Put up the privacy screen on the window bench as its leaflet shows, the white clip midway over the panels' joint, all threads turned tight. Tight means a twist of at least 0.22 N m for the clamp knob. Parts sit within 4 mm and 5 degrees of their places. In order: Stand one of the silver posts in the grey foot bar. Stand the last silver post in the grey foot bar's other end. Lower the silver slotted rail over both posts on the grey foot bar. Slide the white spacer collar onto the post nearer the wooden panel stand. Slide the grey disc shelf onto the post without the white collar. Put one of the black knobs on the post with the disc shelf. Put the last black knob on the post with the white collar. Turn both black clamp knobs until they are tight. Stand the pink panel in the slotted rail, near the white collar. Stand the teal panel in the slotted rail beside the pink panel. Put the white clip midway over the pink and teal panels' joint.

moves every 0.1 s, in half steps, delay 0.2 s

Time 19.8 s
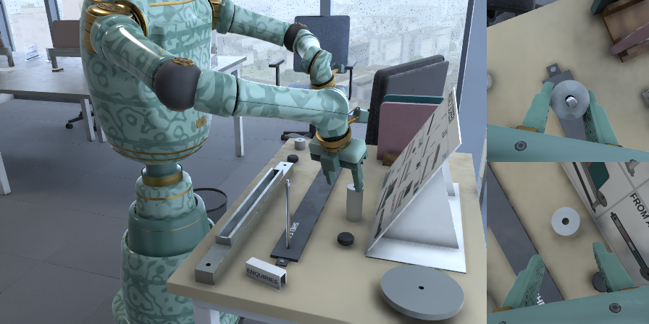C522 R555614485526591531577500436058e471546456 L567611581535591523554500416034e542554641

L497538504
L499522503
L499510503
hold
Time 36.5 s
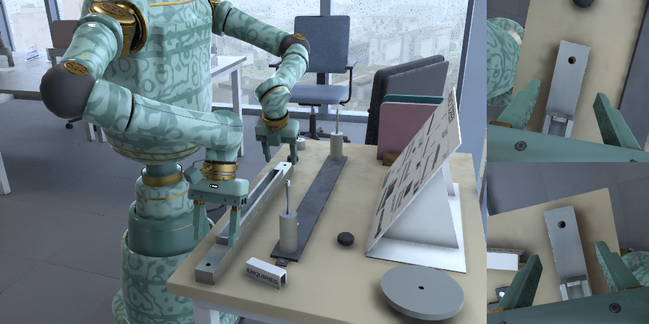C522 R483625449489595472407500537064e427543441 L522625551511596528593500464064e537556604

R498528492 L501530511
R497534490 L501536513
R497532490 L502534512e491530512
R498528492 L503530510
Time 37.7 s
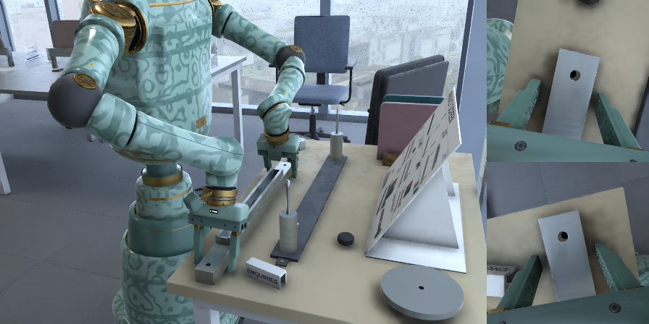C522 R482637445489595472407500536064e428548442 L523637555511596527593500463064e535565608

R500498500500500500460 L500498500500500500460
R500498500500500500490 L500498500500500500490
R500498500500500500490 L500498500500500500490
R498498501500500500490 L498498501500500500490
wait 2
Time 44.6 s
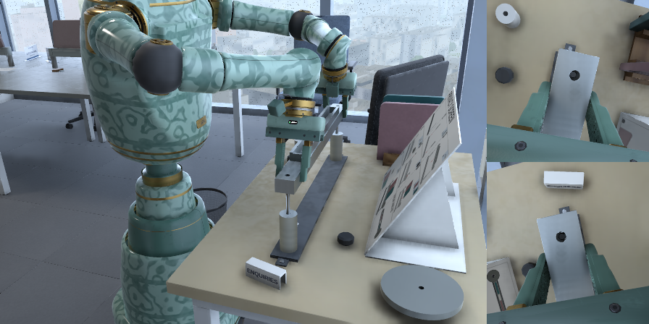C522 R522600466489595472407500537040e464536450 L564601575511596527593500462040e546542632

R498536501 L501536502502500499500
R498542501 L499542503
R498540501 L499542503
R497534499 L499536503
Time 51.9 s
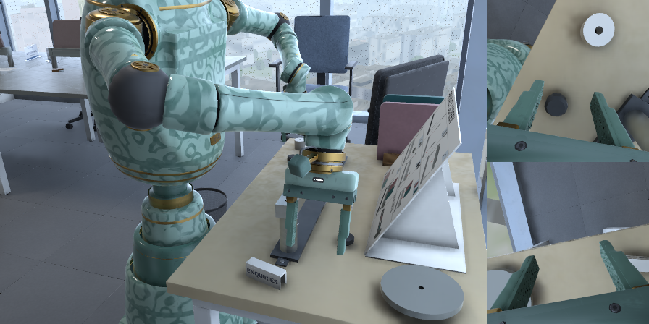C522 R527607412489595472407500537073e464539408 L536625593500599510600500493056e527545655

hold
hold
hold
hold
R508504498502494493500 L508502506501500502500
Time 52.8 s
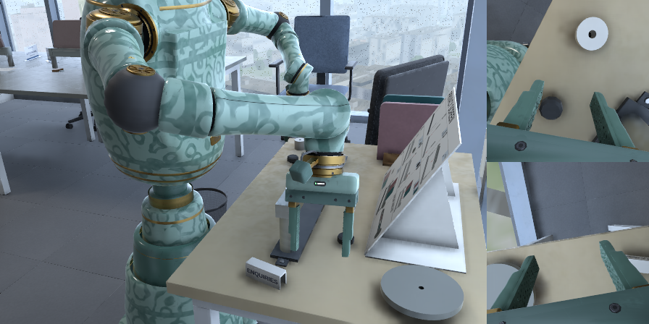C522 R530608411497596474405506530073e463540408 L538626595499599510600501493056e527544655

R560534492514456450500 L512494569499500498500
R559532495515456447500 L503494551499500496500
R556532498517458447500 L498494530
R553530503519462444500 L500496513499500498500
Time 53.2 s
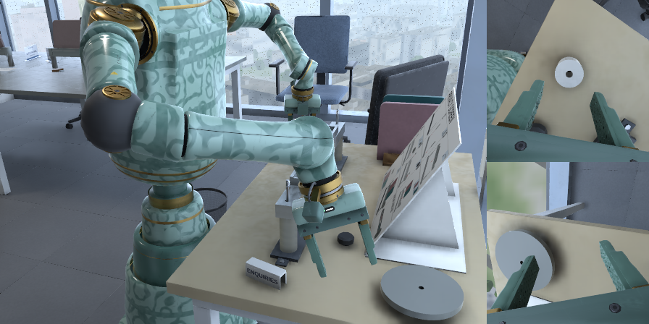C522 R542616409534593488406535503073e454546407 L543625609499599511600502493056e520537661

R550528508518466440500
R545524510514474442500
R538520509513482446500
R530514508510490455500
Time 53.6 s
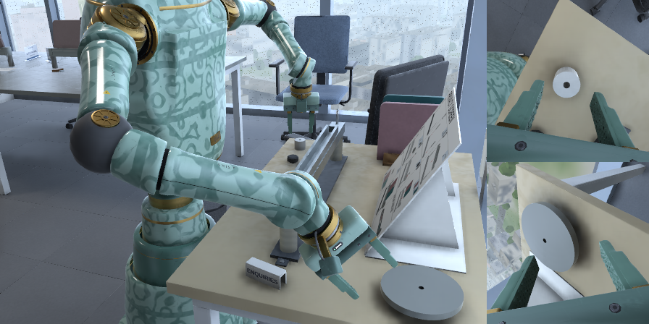C522 R553622410567573512428569487073e448555408 L543625611500599510600500493056e517534663

R518510505506494465500
R509506503504498478500
hold
hold
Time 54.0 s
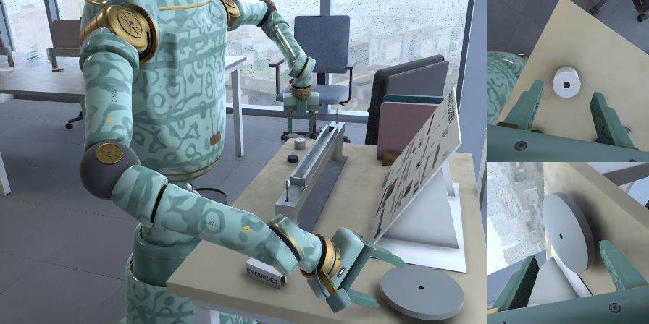C522 R558625411584550522452587487073e447569415 L543625611500599510600500493056e517534663

hold
L498502501
L498508501
L498518501
L498532501
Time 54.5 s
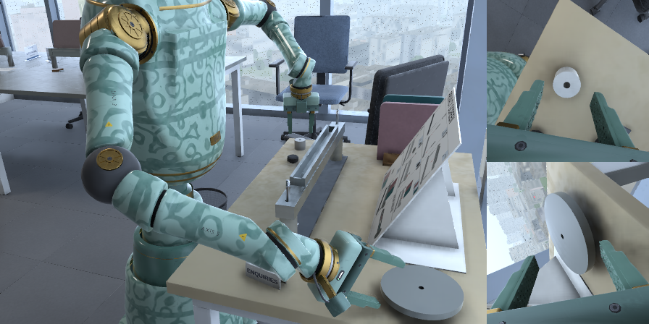C522 R558626411585548522453588488073e446572417 L543625611500599510600500493056e517534663

L497542503
L499542502
L499536502
L499524502
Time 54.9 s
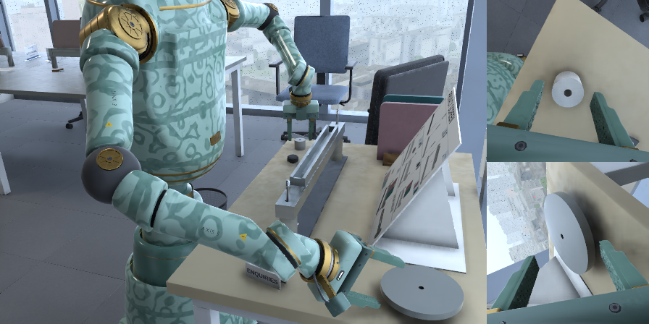C522 R558626411585548522453588488073e446572417 L542632611500599510600501493056e519537662

L499514502
L498506501
L500502500
hold
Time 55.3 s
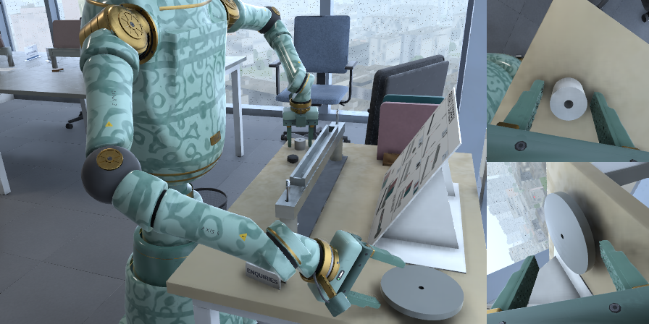C522 R558625411585548522453588488073e446572417 L542637612500599510600500493056e520540661

L500500500500500500460
L500498500500500500460
L500498500500500500460
L500498500500500500490
L498500501500500500490
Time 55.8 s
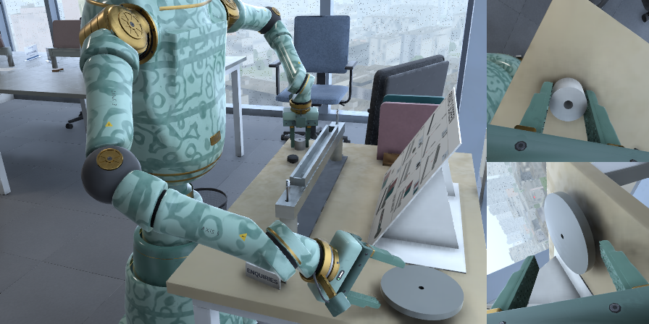C522 R558626411585548522453588488073e446572417 L542637612500599510600501493034e520540660

L498500501500500500490
hold
L500498500
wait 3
L500490500
L501476498
L510452491500502500500
L518434482502504501500
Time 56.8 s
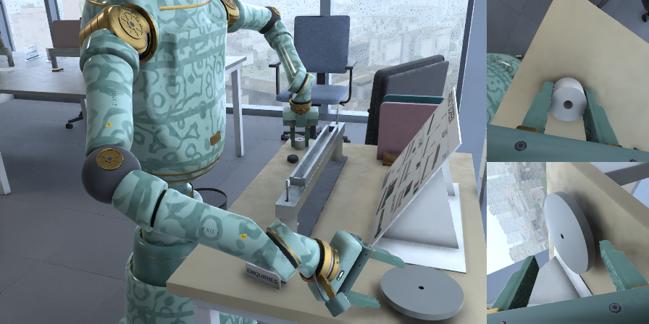C522 R558626412585548522453588488073e446572417 L542637612500599510600501493034e520540661

L531424470503508503500
L542420460501508504500
L545418455501510502500
L545416455500510500500
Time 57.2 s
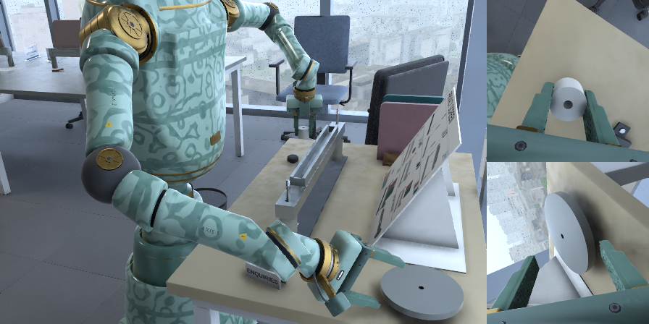C522 R558625412585548522453588488073e446572417 L545626609500599511600501491034e520537661

L541412454498510499500
L539412455497510497500
L534418446497514497500e541490471
L531426436498516499500e552496457
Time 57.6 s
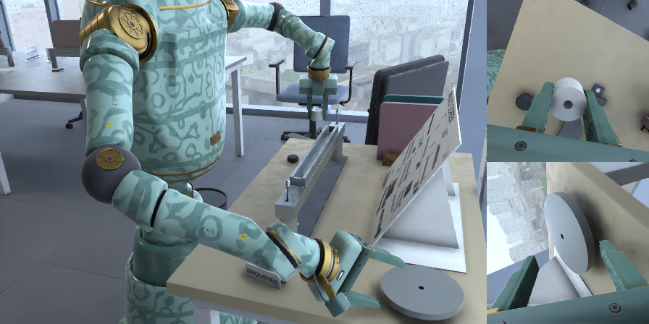C522 R558626411585548522453588488073e446572417 L555607599500599511599501483034e526537658

L528442425499516498500e561504444
L523464416500516500500e564508435
L519488423500516500500
L513504440500514500500
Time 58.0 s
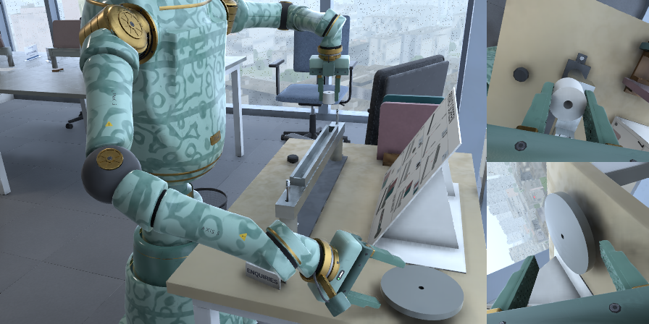C522 R558625411585548522453588488073e446572417 L562591586503600509596499473034e536536649

L506512465500510500500
L502510485
L499506496
hold
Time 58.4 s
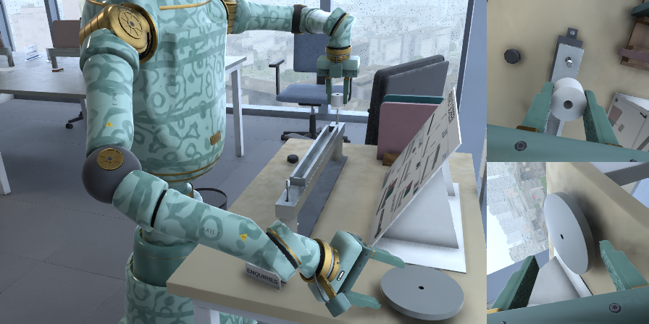C522 R558626411585548522453588488073e446572417 L565591573504599510593500464034e545538638

hold
hold
L501500510
L504500522
L507502531
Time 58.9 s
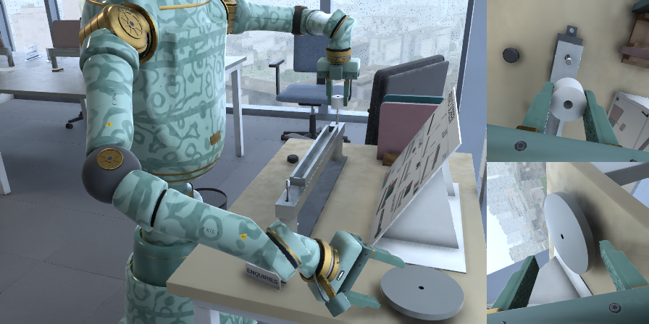C522 R558626411585548522453588488073e446572417 L565592573504599509593500463034e545539638

L507504536
L505504530
L504506522
L501510510
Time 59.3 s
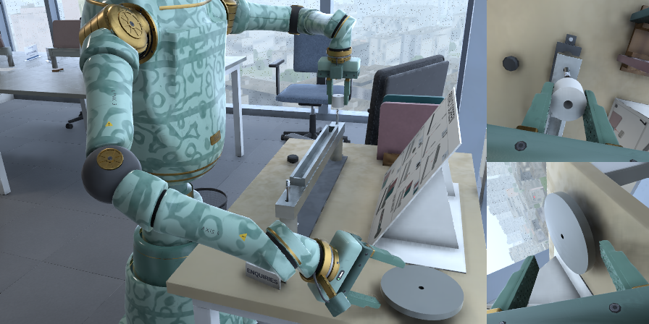C522 R558626411585548522453588488073e446572417 L566592578504599509593500463034e542538642

L499512504
L498512501
L500512500
L500512500
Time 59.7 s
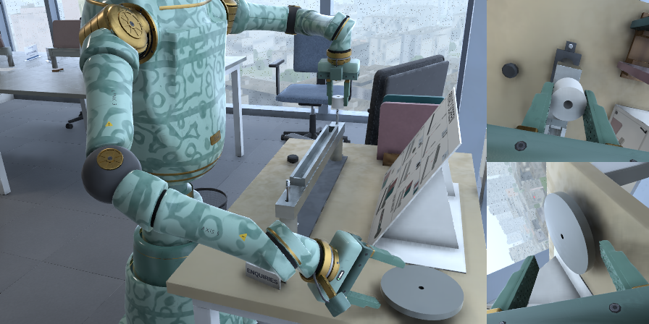C522 R558626411585548522453588488073e446572417 L567594581504599509593500463034e540539644

L500510500
L500506500
hold
hold
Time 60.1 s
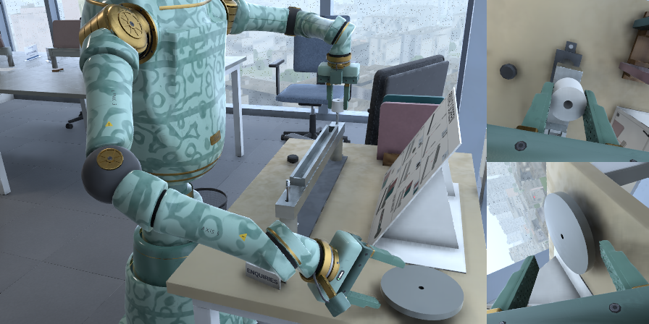C522 R558626411585548522453588488073e446572417 L567597581504599509593500463034e540540644

L498504501
L498508501
L499508502
L499506502
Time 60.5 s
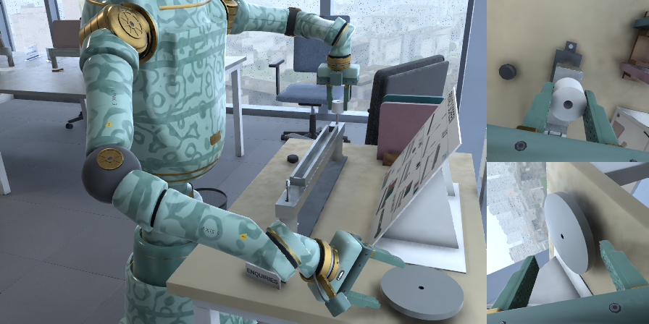C522 R558626411585548522453588488073e446572417 L567598581504599509593500463034e540540644

L499504502
L496504501
L498504499
L499506498
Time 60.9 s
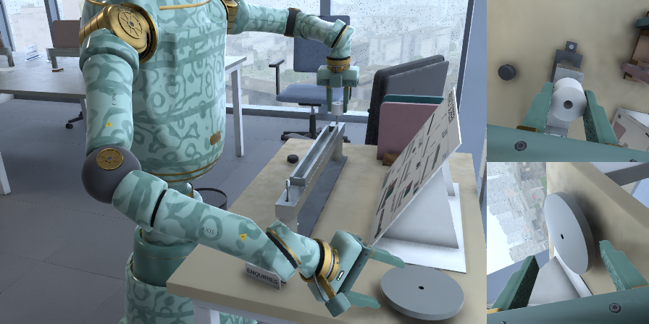C522 R558626411585548522453588488073e446572417 L567599581504600509593500463034e540541644

L502506499
L502508501
L501510502
L498506501
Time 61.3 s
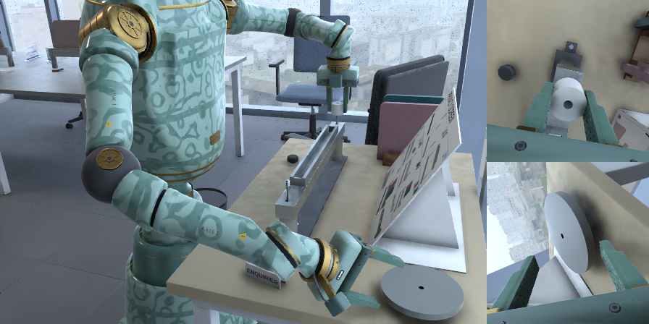C522 R558625412585548522453588488073e447572417 L567599581504599509593500463034e540541644

hold
hold
hold
L500504500
L500510500
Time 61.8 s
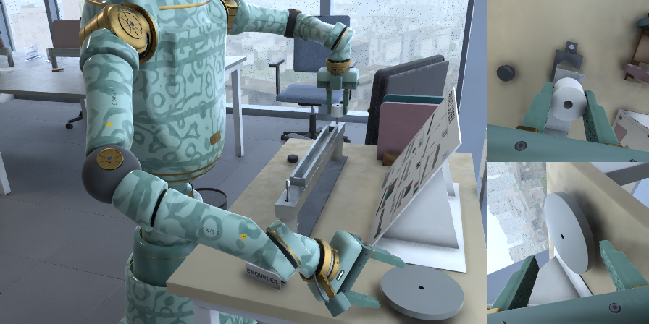C522 R558626411585548522453588488073e446572417 L567601581504599509593500463034e540542644

L499520502
L499526502
L501524502
L499518502
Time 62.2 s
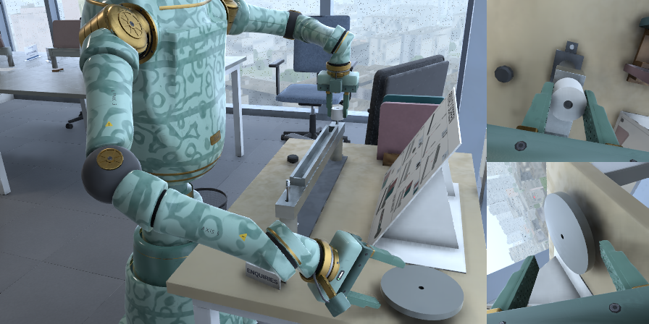C522 R558626411585548522453588488073e446572417 L567603581504600509593500463034e539542644

L499512502
L501506502
L501502502
hold
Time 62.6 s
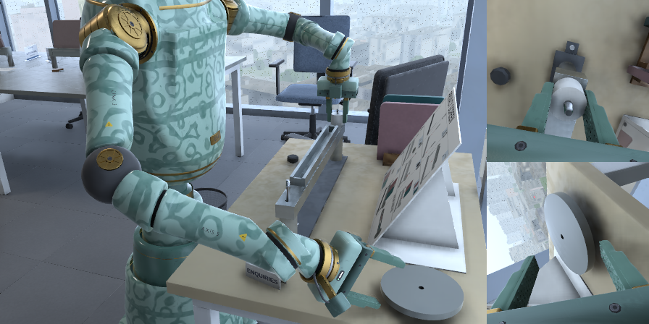C522 R558626411585548522453588488073e446572417 L567607581504600509593500463034e539544644

hold
L501504502500500500522
hold
hold
hold
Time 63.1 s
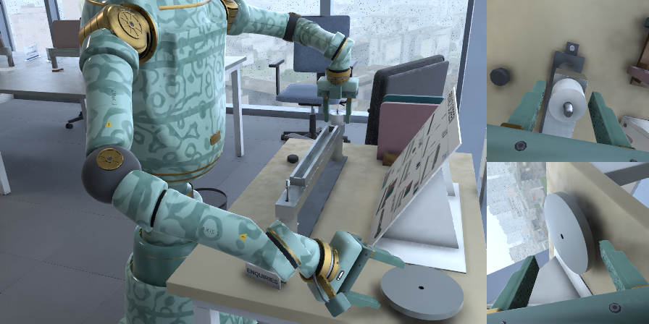C522 R558626412585548522453588488073e446572417 L567608581504599509593500463056e539544644

L498492499
L498482499
L494464493502498499500
L487444483504494499500
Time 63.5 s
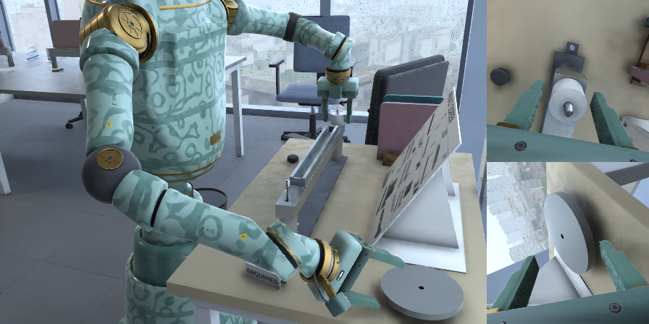C522 R558626412585548522453588488073e446572417 L567607581504599509593500463056e539544644

L467442474508488500497
L443456471513482500500
L422482476518478503500
L410508485518474505500
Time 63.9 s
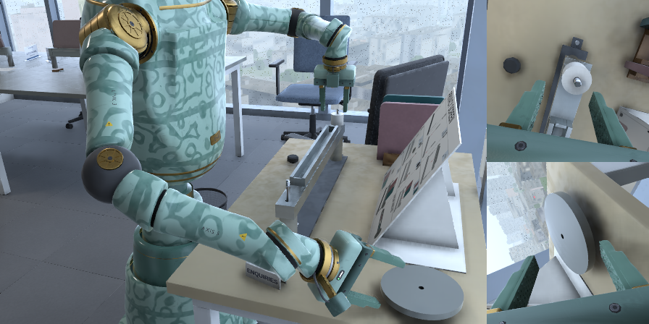C522 R558626411585548522453588488073e446572417 L562597578504599514595501469053e542541641

L411536497516474504500
L423560507513480500500
L435576513510486497500
L451586519507492494500
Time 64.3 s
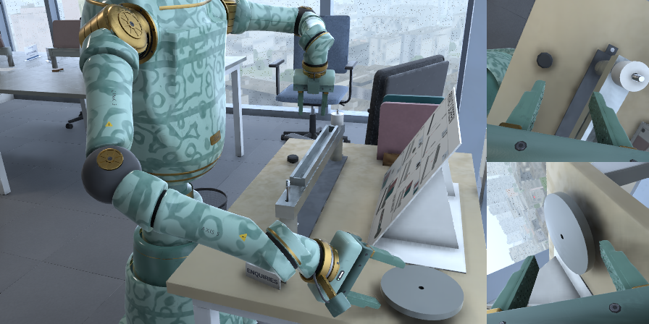C522 R558626411585548522453588488073e446572417 L544600575499597525599505486053e547539634

L464588519502496493500
L474584516501496496500
L481568514501498498500
L490544507
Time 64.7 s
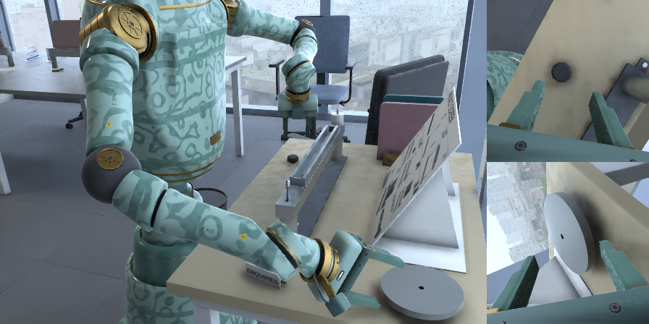C522 R558626411585548522453588488073e446572417 L536616578501596529600502492053e546549633

L497520503499500498500
L498506501
hold
hold
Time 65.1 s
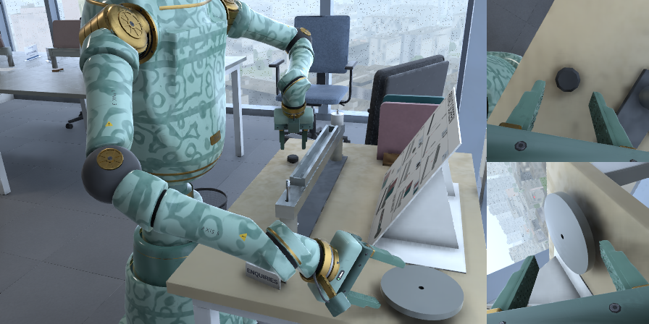C522 R558626411585548522453588488073e446572417 L533626580502596529600500493053e543555633

hold
R504506501
R509512503
R518516505
R523516508
